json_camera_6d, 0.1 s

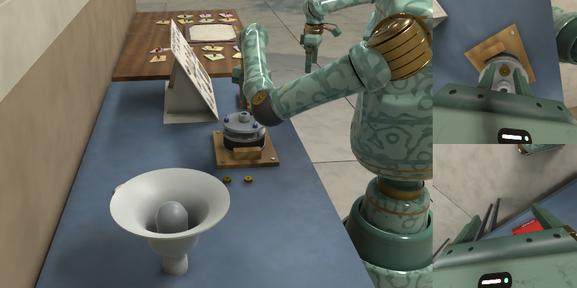R 352 -295 1698, 2 88 47, -36 45 -82, 110. L 106 -114 1396, 2 88 47, 81 27 -53, 38. Base. Camera 688, -1 -88 -47
{"right": {"position": [0.352, -0.295, 1.698], "rotation": [0.935, 0.154, -0.321, -0.355, 0.446, -0.822], "gripper": 0.110}, "left": {"position": [0.106, -0.114, 1.396], "rotation": [0.589, -0.393, 0.706, 0.808, 0.266, -0.526], "gripper": 0.038}, "base": [0.000, 0.000, 0.000]}

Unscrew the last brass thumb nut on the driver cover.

{"right": {"position": [0.352, -0.295, 1.698], "rotation": [0.935, 0.154, -0.321, -0.355, 0.446, -0.821], "gripper": 0.110}, "left": {"position": [0.105, -0.114, 1.396], "rotation": [0.752, -0.323, 0.574, 0.658, 0.345, -0.669], "gripper": 0.001}, "base": [0.000, 0.000, 0.000]}
